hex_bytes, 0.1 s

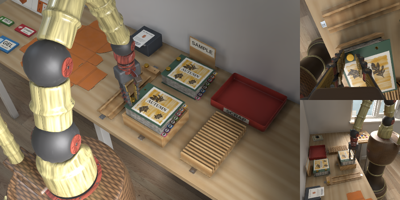R -161 1150 1039, 1 100 0, 82 0 57, 30. Base. Camera 2075, -6 75 66, 100 8 0

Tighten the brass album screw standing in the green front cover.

8037F87F67FE80255CC5B800800800
